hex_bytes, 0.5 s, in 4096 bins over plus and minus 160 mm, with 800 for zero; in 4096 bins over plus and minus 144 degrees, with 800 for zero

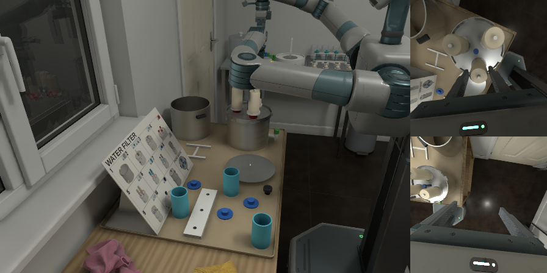R 269 386 1659, 0 100 0, 25 0 97, 128. L 199 533 1323, 0 100 0, 97 0 25, 60. Base. Camera 790, -1 48 88, 100 3 0

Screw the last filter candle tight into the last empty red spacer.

8008008008008008000008028008008067FF4A9887800800800
